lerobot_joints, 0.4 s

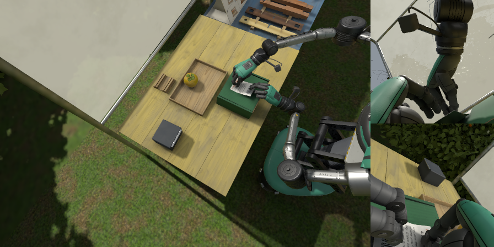R joints 80 30 -79 73 97 -39 -29, 628 -5 901, 13 23 -96, 49 83 26, 0, tips 14 44 122, 23 47 125, 6 51 125, -10 43 57, -22 42 52. L joints 55 24 -90 101 -54 -87 99, 546 -4 914, 90 6 -43, -43 -3 -90, 13, tips 15 -33 125, 23 -61 125, 7 -61 126, -10 -40 66, -21 -39 60. Torso joints 241. Base. Camera 520 545 1809, 25 -24 -94, -86 -50 -10
{"right_j1.pos": 79.5, "right_j2.pos": 29.9, "right_j3.pos": -78.8, "right_j4.pos": 73.3, "right_j5.pos": 96.8, "right_j6.pos": -38.9, "right_j7.pos": -28.7, "right_grip.pos": 0, "right_thumb_x.pos": 13.6, "right_thumb_y.pos": 44.5, "right_thumb_z.pos": 122.5, "right_index_x.pos": 23.1, "right_index_y.pos": 47.3, "right_index_z.pos": 124.6, "right_middle_x.pos": 5.6, "right_middle_y.pos": 50.6, "right_middle_z.pos": 125.0, "right_ring_x.pos": -9.7, "right_ring_y.pos": 42.8, "right_ring_z.pos": 57.0, "right_little_x.pos": -21.7, "right_little_y.pos": 41.6, "right_little_z.pos": 51.5, "left_j1.pos": 54.5, "left_j2.pos": 23.5, "left_j3.pos": -89.8, "left_j4.pos": 101.2, "left_j5.pos": -54.4, "left_j6.pos": -86.5, "left_j7.pos": 99.3, "left_grip.pos": 14, "left_thumb_x.pos": 15.1, "left_thumb_y.pos": -32.6, "left_thumb_z.pos": 124.5, "left_index_x.pos": 23.5, "left_index_y.pos": -60.6, "left_index_z.pos": 125.1, "left_middle_x.pos": 6.8, "left_middle_y.pos": -61.3, "left_middle_z.pos": 125.7, "left_ring_x.pos": -9.9, "left_ring_y.pos": -40.3, "left_ring_z.pos": 65.9, "left_little_x.pos": -21.2, "left_little_y.pos": -39.0, "left_little_z.pos": 59.6, "t1.pos": 241.4, "forward.pos": 0.0, "left.pos": 0.0, "turn_left.pos": 0.0}

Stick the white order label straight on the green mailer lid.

{"right_j1.pos": 79.3, "right_j2.pos": 29.5, "right_j3.pos": -78.8, "right_j4.pos": 72.8, "right_j5.pos": 96.9, "right_j6.pos": -38.8, "right_j7.pos": -29.0, "right_grip.pos": 0, "right_thumb_x.pos": 15.9, "right_thumb_y.pos": 52.2, "right_thumb_z.pos": 120.5, "right_index_x.pos": 21.9, "right_index_y.pos": 44.5, "right_index_z.pos": 123.0, "right_middle_x.pos": 5.5, "right_middle_y.pos": 44.8, "right_middle_z.pos": 122.4, "right_ring_x.pos": -10.8, "right_ring_y.pos": 42.7, "right_ring_z.pos": 55.4, "right_little_x.pos": -21.4, "right_little_y.pos": 41.6, "right_little_z.pos": 51.0, "left_j1.pos": 54.3, "left_j2.pos": 23.7, "left_j3.pos": -89.9, "left_j4.pos": 101.7, "left_j5.pos": -54.6, "left_j6.pos": -86.8, "left_j7.pos": 99.0, "left_grip.pos": 14, "left_thumb_x.pos": 15.3, "left_thumb_y.pos": -32.6, "left_thumb_z.pos": 124.6, "left_index_x.pos": 23.4, "left_index_y.pos": -60.2, "left_index_z.pos": 125.2, "left_middle_x.pos": 6.7, "left_middle_y.pos": -61.3, "left_middle_z.pos": 125.6, "left_ring_x.pos": -10.0, "left_ring_y.pos": -40.2, "left_ring_z.pos": 65.1, "left_little_x.pos": -21.0, "left_little_y.pos": -38.9, "left_little_z.pos": 59.6, "t1.pos": 241.2, "forward.pos": 0.0, "left.pos": 0.1, "turn_left.pos": 0.0}
